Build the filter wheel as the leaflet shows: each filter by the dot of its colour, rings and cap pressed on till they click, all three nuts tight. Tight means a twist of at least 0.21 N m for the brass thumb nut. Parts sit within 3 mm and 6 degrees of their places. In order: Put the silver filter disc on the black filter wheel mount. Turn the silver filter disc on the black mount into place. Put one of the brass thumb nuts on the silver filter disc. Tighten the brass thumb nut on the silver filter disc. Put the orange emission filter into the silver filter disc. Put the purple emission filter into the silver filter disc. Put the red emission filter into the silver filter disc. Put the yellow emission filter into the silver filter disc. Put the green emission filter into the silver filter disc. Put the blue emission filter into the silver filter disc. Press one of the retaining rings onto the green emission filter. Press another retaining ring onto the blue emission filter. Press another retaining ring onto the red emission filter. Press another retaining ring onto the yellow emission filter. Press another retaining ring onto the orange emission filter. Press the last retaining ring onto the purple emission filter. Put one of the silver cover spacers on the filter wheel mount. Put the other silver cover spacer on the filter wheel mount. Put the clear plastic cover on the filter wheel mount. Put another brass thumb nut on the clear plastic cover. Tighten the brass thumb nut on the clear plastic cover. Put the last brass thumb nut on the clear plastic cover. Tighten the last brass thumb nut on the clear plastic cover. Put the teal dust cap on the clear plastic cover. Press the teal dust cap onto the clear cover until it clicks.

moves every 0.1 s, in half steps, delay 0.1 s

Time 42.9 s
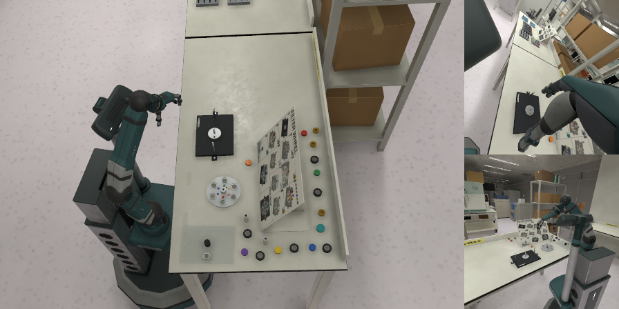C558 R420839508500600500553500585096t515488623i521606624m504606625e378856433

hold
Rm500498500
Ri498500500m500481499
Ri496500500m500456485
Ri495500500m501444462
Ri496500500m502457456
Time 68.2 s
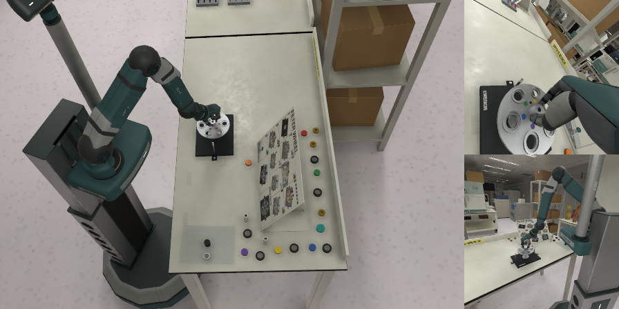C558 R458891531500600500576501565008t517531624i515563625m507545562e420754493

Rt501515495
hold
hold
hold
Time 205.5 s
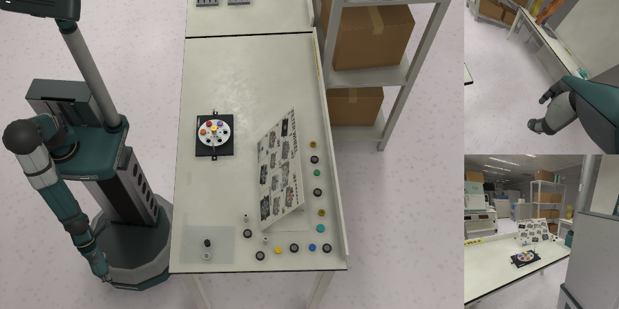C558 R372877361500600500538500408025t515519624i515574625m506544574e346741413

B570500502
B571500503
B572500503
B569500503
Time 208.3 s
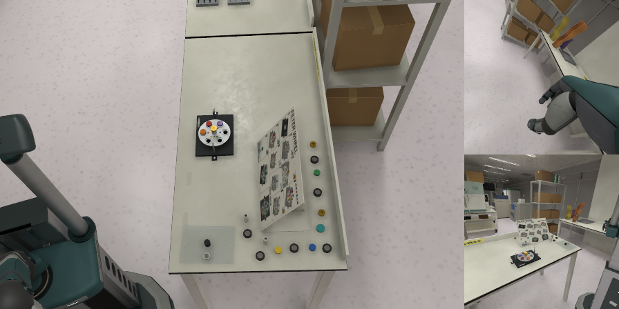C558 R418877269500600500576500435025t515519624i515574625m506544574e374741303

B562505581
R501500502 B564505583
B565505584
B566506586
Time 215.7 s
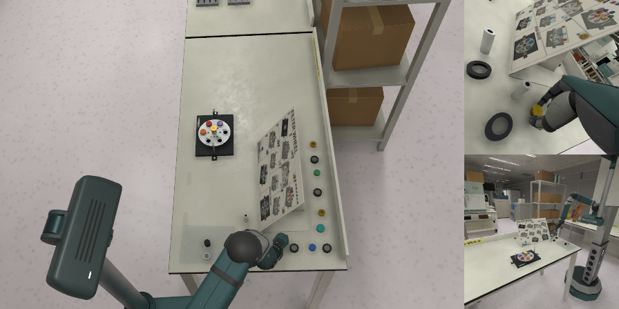C558 R522912395500600500558500582013t515526624i515565625m506544574e493775348

Rt501511498i502490498m500500497
Rm500500497
Rm500500497
Ri501490497m500500497
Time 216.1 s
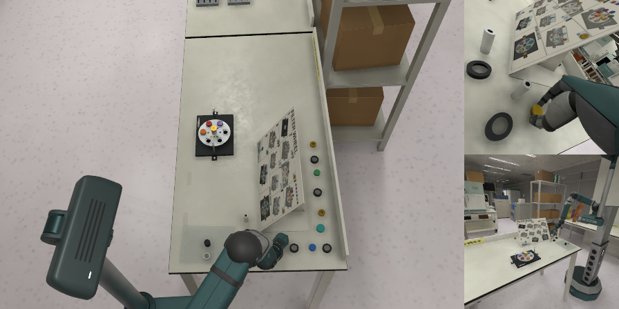C558 R522912395500600500558500582012t515528624i516564626m506544570e493775348

hold
R498480492m500500497
R492442477500502500500
R483418457m500500497
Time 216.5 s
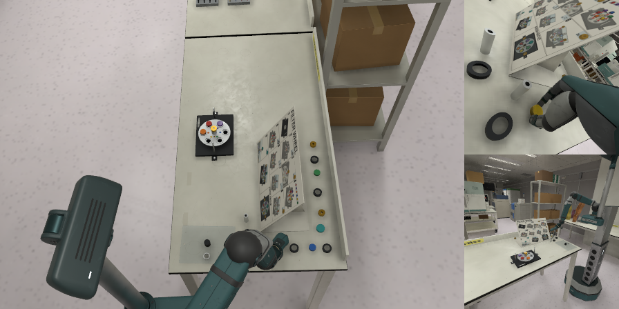C558 R522909394501600500558500582012t515527625i515564625m507544566e492770346

R473422433500504500500
R467434418498506501500
R467438413498506501500m500501498
R467438413498506501500
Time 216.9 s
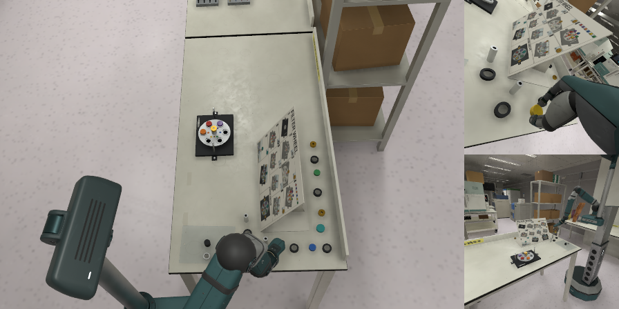C558 R517895382500600501560499580012t515527625i515564625m507544564e489757339

R466436412500506500500
R473450430500506500500
R487476464
hold
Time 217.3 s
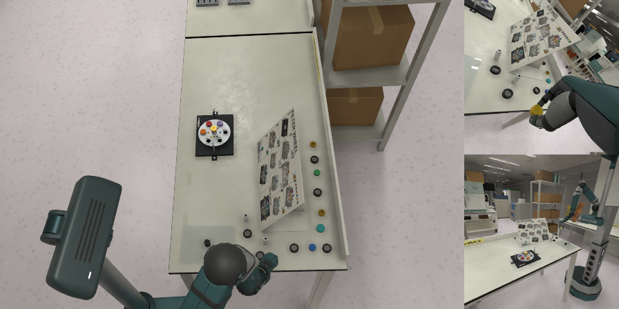C558 R509882365501600501564499577012t515527625i515564625m507545563e483743327

hold
R500500500498500501500
hold
hold
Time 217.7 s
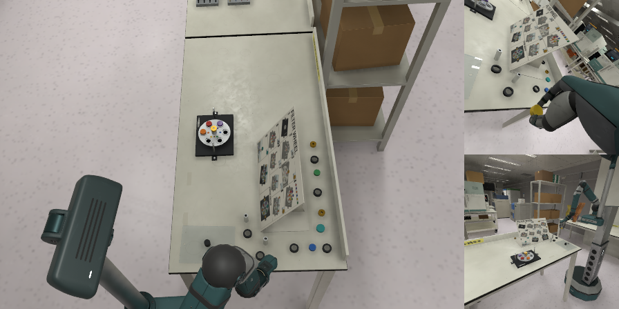C558 R509882364500600500564500577012t515527625i515564625m507545563e483743327

R501496502
R500482500e500482500
R499466498e501466502
R502454499e501456502
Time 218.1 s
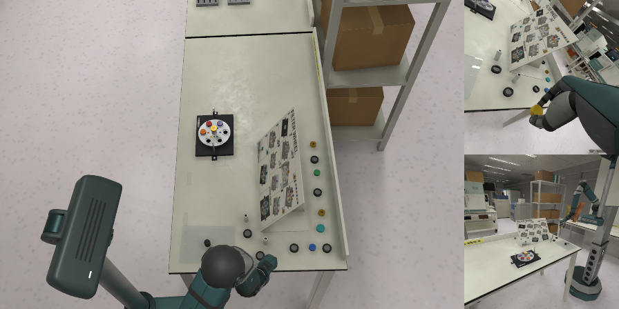C558 R509880364500600500564500577012t515527625i515564625m507545563e483741326

R502456499e500456500
R500464500e502464504
R500480500e502480504
R500494500
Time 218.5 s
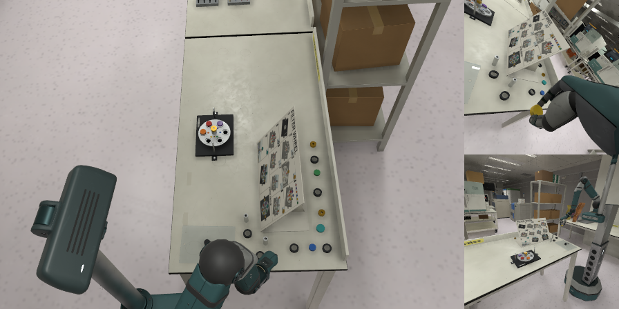C558 R509871364500600500564500577012t515527625i515564625m507545563e483732326

hold
hold
hold
hold
B502500500
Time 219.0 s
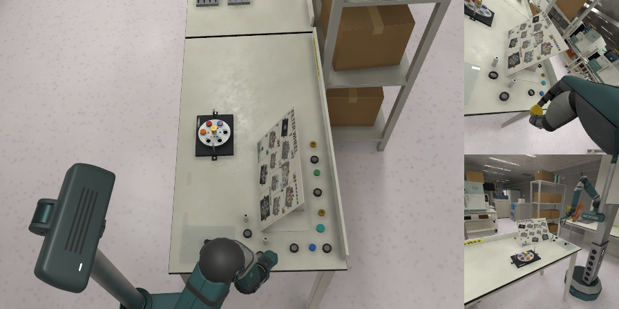C558 R509871364500600500564500577012t515527625i515564625m507545563e483732327

B508500500
B516500499
B524500498
B531500497
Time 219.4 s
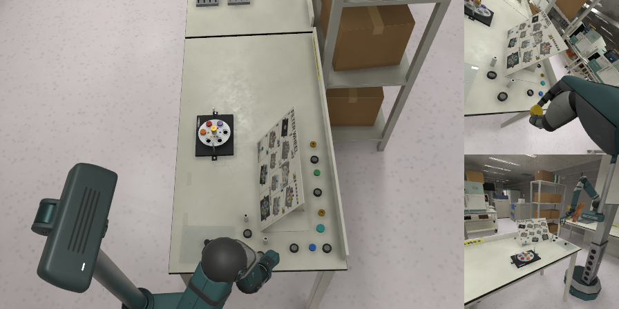C558 R512871365500600500563500577012t515527625i515564625m507545563e486732327

B538500496
B544500496
B550500496
B556500496
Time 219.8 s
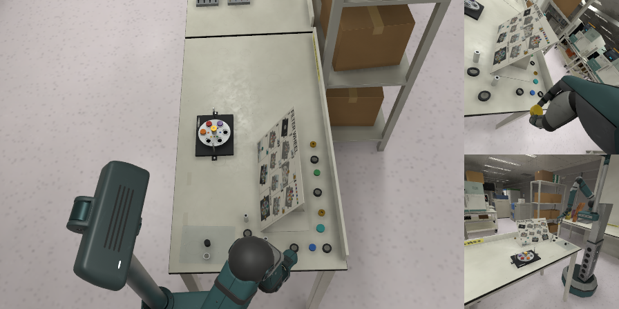C558 R531871365500600500564500577012t515527625i515564625m507545563e507732327

Rt500511497 B562499496
B566499497
B569500499
B571500499
